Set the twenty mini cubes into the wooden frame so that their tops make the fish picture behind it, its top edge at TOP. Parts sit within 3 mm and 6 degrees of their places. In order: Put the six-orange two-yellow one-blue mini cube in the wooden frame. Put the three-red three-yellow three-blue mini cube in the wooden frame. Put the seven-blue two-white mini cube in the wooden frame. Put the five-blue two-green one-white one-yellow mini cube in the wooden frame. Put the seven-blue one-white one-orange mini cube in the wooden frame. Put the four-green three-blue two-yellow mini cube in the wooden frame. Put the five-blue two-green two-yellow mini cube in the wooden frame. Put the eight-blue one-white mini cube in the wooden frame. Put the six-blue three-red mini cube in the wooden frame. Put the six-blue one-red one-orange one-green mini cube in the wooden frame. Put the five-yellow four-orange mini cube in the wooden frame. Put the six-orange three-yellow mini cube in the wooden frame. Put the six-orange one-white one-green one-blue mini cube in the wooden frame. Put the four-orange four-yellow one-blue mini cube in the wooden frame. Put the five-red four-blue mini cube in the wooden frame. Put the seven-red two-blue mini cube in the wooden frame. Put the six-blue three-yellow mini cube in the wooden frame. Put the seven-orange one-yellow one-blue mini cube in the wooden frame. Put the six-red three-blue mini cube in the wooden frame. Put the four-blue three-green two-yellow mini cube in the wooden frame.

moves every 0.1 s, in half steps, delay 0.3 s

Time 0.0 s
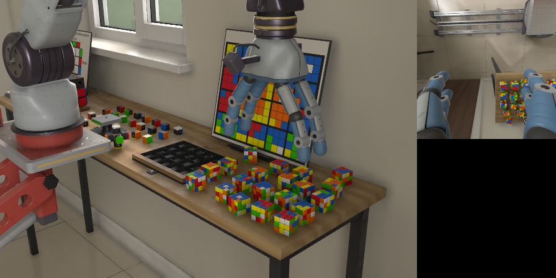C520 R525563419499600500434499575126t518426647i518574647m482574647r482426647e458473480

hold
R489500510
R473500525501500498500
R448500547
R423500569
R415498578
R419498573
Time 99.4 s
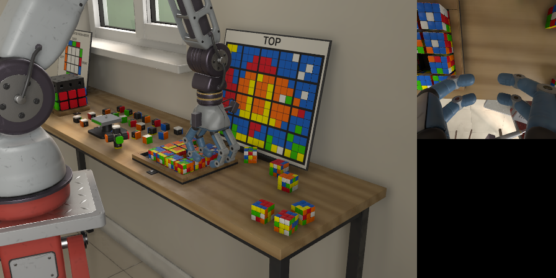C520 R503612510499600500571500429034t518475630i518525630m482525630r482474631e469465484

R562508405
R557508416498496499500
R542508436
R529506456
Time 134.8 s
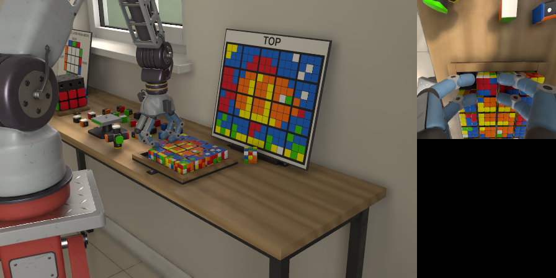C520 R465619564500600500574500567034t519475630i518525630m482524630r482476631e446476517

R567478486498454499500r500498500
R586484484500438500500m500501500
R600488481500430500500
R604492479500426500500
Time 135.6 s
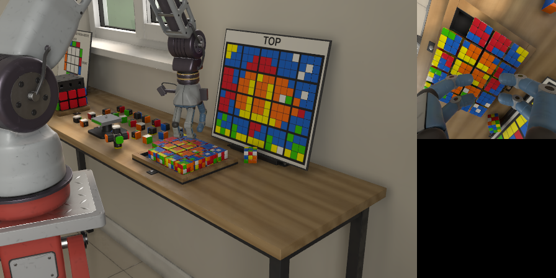C520 R487611559500600500530500595038t519473630i518527630m482527630r482472631e458475509

R597514480500430500500
R585514481501438498500
R563512487499452497500
R543510491499468497500
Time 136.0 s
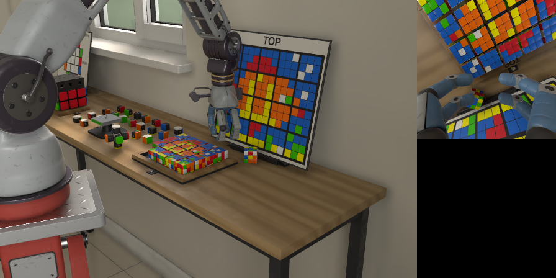C520 R512612555499600500467500594038t519473630i518527630m482527630r482472631e470480506

R521506496500484500500
hold
hold
hold
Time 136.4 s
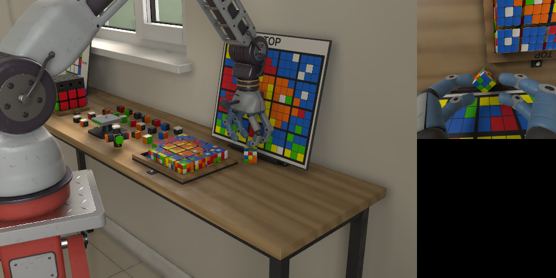C520 R527615552500600499435500576038t519473630i518527630m482527630r482472631e478486505

R500512500
R500524500
R500530500
R500526500
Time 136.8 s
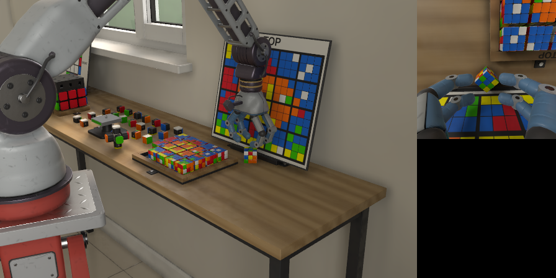C520 R528615551499600500434500575038t519473630i518527630m482527630r482472631e479486505

R500522500
R500516500
R500512500
hold
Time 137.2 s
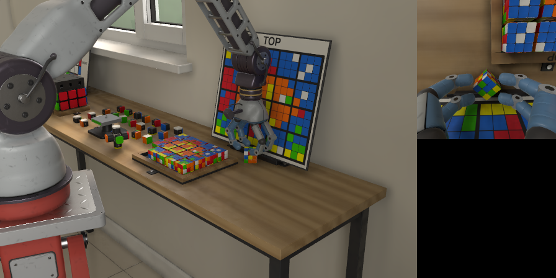C520 R528621551499600500434500575038t519473630i518527630m482527630r482472631e480490506

R500502500
Rt500502500i500499500m500499500r500502500
Rt500506500i500495500m500495500r500505500
Rt500509500i500492500m500492500r500508500
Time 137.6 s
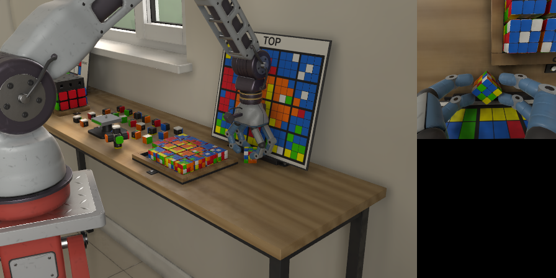C520 R528623551499600500434500575038t519473630i518527630m482527630r482472631e481491507

Rt500509500i500490500m500490500r500510500
Rt500499500i500498499m500498499r500503499
Rt500495500i500499500m500500501r500501500
Rt500498500i500498500m500498500r500502500
Rt500504500i500496500m500496500r500503500
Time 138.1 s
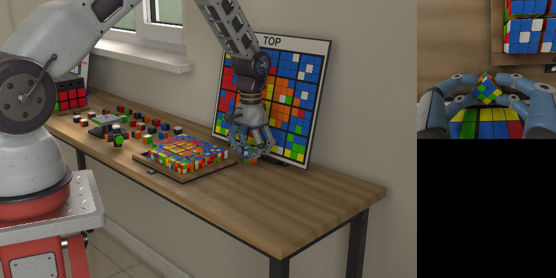C520 R528623551499600500434500575022t519482630i518520630m482520630r482480631e481491507

Rt500506500i500497500r500503500
Rt500502499r500502499
Rt500502499i500496498m500496498r500505498
Rt500502498i500494497m500494497r500507497
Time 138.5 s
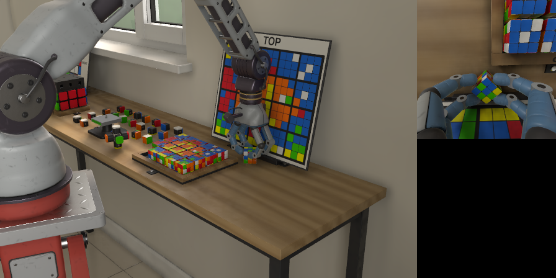C520 R528623551499600500434500575021t519480630i518517630m482517630r482483630e481491507

hold
Rt500502499
hold
hold
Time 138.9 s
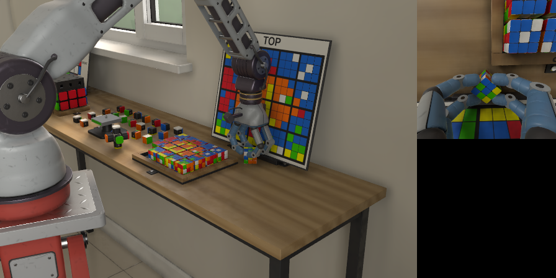C520 R528623551499600500434500575017t519483629i518516630m482516630r482483630e481491507

R500498491500498500500
R502496481500494500500
R504498467501482498500r500507496
R504500456500466500500
R505498454500452500500
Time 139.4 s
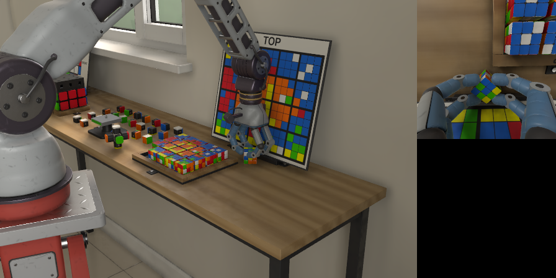C520 R528623550499600500433500574017t519483629i518516630m482516630r482483630e481491507

R505500459500446500500m500494497
R502502470498450499500t500503499i500494497r500508496
R503504479498462499500t500502499i500495498m500495498r500506497
R502502490500478500500t500501500i500498499m500498499r500502499
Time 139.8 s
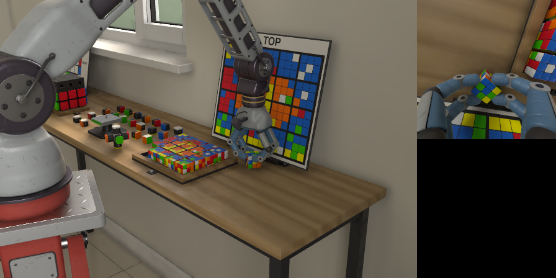C520 R529623541500600500415500553017t519483629i518516630m482516630r482483630e482488502

Rt500499500i500501500m500501500r500499500
hold
Rt500498500i500501500m500501500r500499500
Ri500502500m500502500r500498500
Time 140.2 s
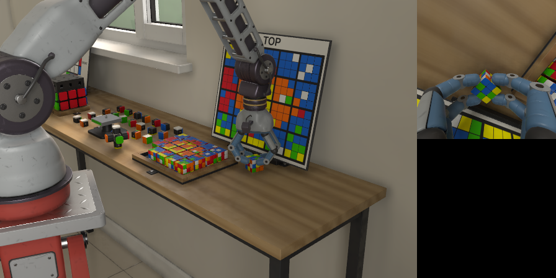C520 R529623538500600500405500532017t519483629i518516630m482516630r482483630e483487500

Rt500497500i500503500m500503500r500497500
Rt500494500i500507500m500507500r500493500
Ri500507500m500507500
Rt500496501
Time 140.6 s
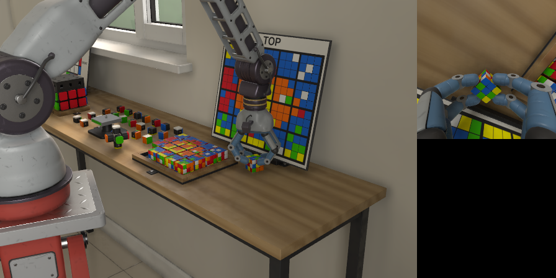C520 R529623538500600500405500532020t519481630i518517630m482517630r482481630e483487500

Rr500498500
hold
hold
hold
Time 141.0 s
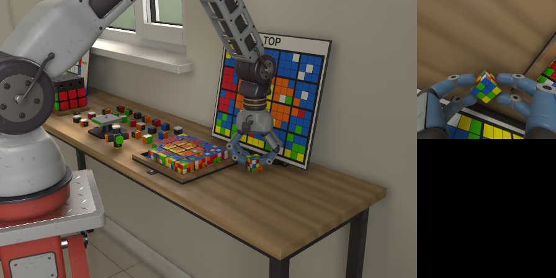C520 R529623538500600500405500532033t519476630i518524630m482524630r482476630e483487500

R500498500
R498482499
R498466499500502500500
R500466500500514500500
R500478500500532500500
R500486500500554500500
R500492500500570500500
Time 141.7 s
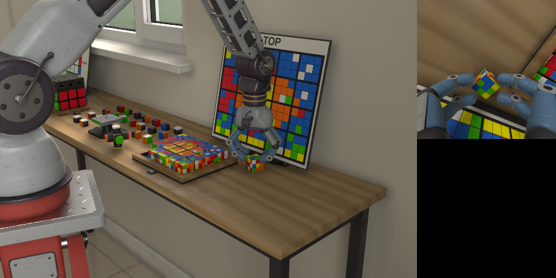C520 R529620538500600500405500532034t519475631i518525630m482525630r482475631e482484499

R500496500500574500500
R500496500500566500500
R500498500499550502500
R500498500500534500500
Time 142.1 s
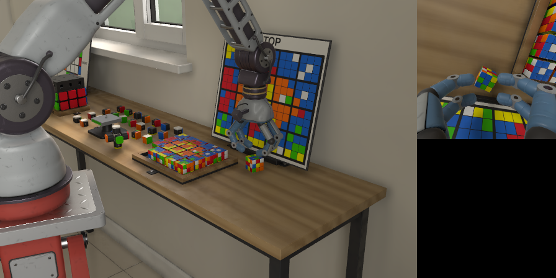C520 R529616538500600500423500564034t519475631i518525630m482525630r482475631e481482498

R500500500500518500500
hold
hold
hold
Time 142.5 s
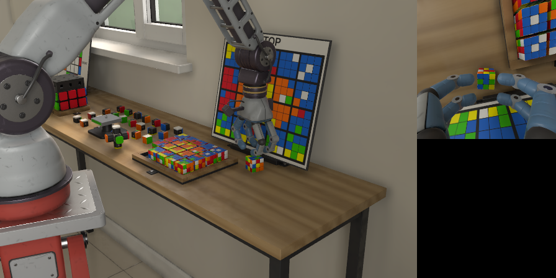C520 R529616538500600499453500588034t519475631i518525630m482525630r482475631e480482498

R503514499
R503528499
R502528501
R502518501t500503500i500499500m500499500r500502500
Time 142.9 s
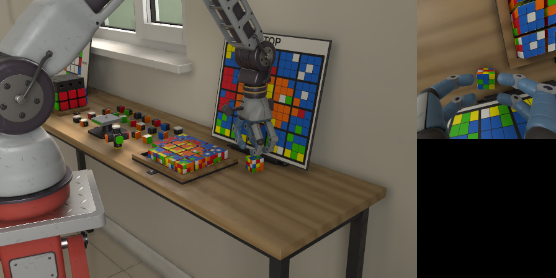C520 R529616538500600500456500590034t519475631i518525630m482525630r482475631e480482498

R500510500t500506500i500496500m500496500r500505500
hold
Rt500501500i500499500m500499500r500501500
Rt500500499i500497499m500498499r500502499
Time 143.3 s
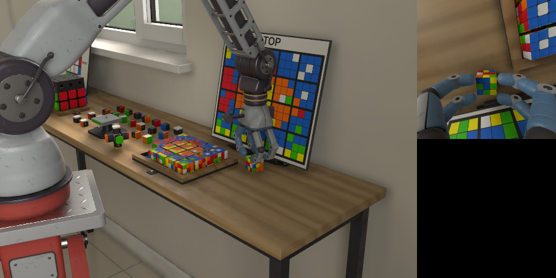C520 R530621538500600499456500590032t519476631i518524630m482524630r482476631e482485499

R500490500t500503497i500494497m500494497r500505497
R500478500t500504497i500492496m500492496r500508496
R500462500i500492497m500493497
R497452501500498500500
R478454505500484500500t500504498
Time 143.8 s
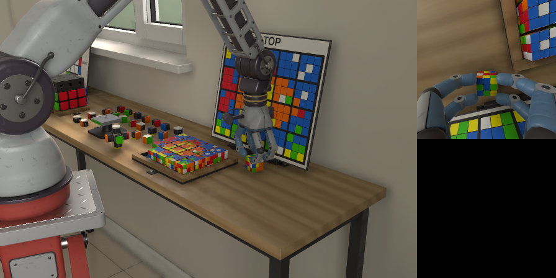C520 R529621538500600499455500590029t519478630i518523630m482523630r482478631e482485499

R452464514500466500500
R424474523500444500500
R404482529500426500500
R388490531499416502500
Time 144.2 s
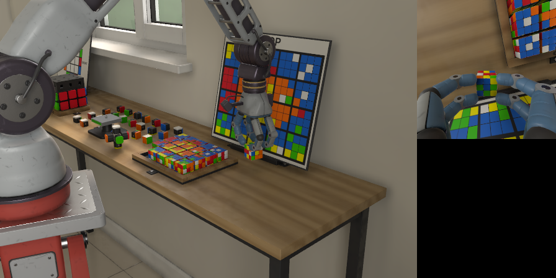C520 R528611538500600500451500587029t519478630i518523630m482522630r482478630e478479497

R380494532499412502500
R380496534500410500500
R380498534500410500500
R380502534499412502500
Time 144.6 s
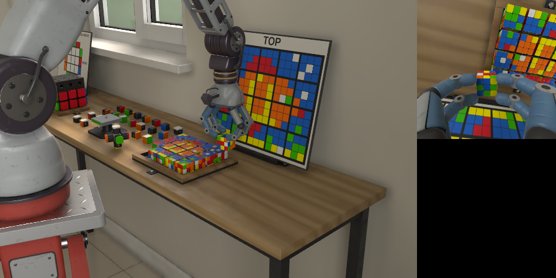C520 R511607543500600500420500559029t519478630i518523630m482522630r482478630e467472499

R381504534499412502500
R389506531499418502500
R403508526502428501500
R427506520502444501500
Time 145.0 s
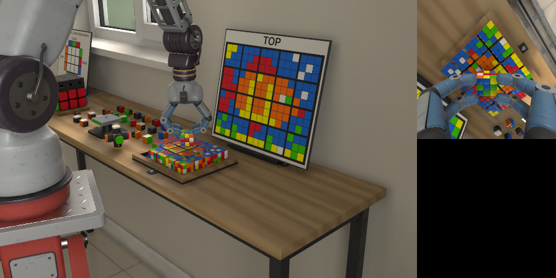C520 R482607551500600499401500489029t519478630i518523630m482522630r482478630e453468503

R450504513499462502500
R474502508499482502500
hold
R500500500502500501500
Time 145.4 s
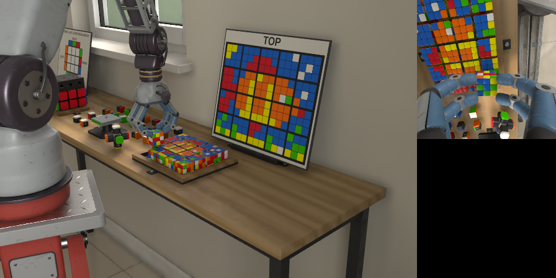C520 R462608556500600499420500439029t519478630i518523630m482522630r482478630e442467508

hold
hold
R502506501
R502516501500498500500
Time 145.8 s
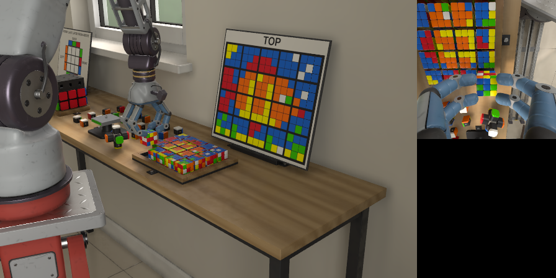C520 R458609557500600499426499433029t519478630i518523630m482522630r482478630e440467508

R502530501
R500538500
R500536500
R500528500t500503499i500494497m500494497r500506498
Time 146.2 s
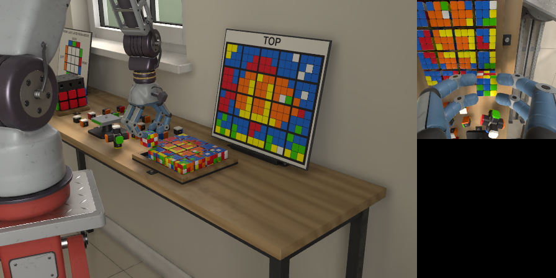C520 R458610557500600500426499433029t519478630i518523630m482522630r482478630e441468509

R500518500t500501499i500498499m500498499r500502499
R500510500t500499500i500501500m500501500r500499500
hold
Rt500499500i500502500m500502500r500499500
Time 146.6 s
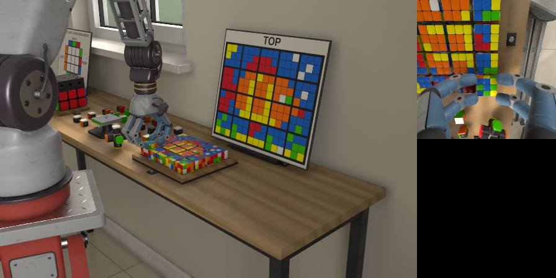C520 R459617557500600499426499432029t519478630i518523630m482522630r482478630e442472514

Rt500498500r500498500
Rt500498500m500502500r500497500
R500498500
R500490500
R501478498t500498500i500501500m500501500r500499500
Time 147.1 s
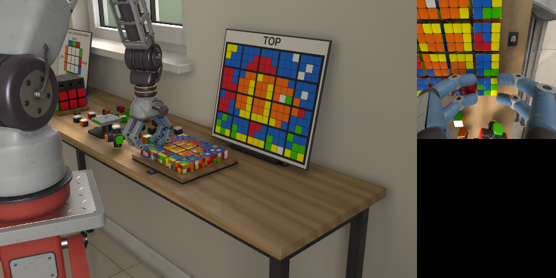C520 R459619557500600500426499432032t519477630i518524630m482524630r482477630e443473515

R508458497t500497500i500503500m500502500r500498500
R518438495
R530416492
R538402489
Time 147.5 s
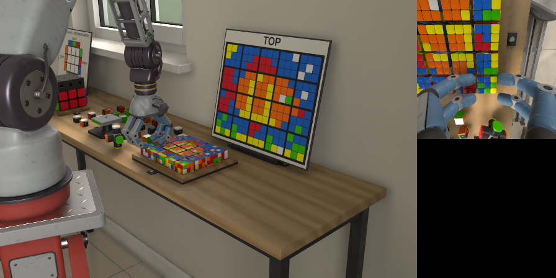C520 R459616557500600500426499432034t519475630i518525630m482525630r482474630e442471513

R543392487
R544390485
R543394487
R538406489
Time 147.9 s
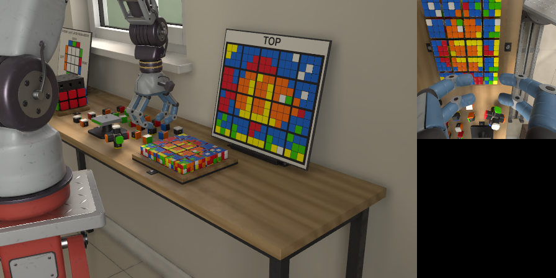C520 R463602556500600500426500432039t519473630i518528630m482527630r482473630e441462502

R528430491
R519454493
R511478496
hold
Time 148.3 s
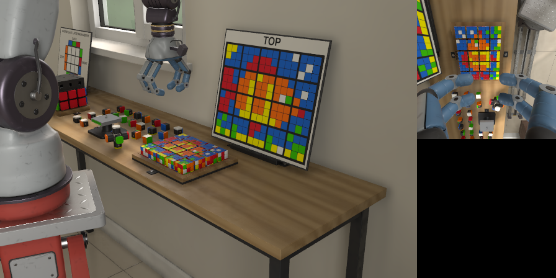C520 R473577553500600500426500432039t519473630i518528630m482527630r482473630e439454488

hold
R499500502
hold
R500500500
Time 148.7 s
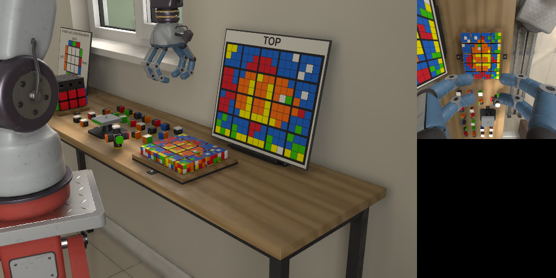C520 R476571552500600500426499432039t519473630i518528630m482527630r482473630e439453484

hold
hold
hold
hold
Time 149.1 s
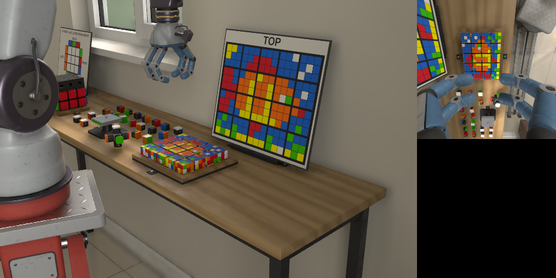C520 R476571552500600500426499432039t519473630i518528630m482527630r482473630e439453485

hold
hold
hold
hold
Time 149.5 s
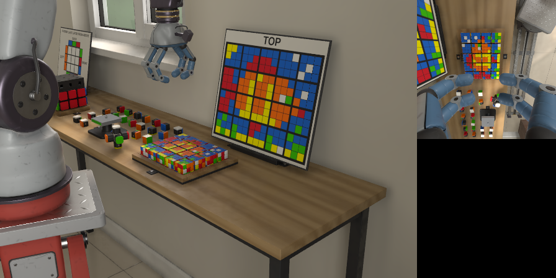C520 R476571552500600500426499432039t519473630i518528630m482527630r482473630e439453485

done
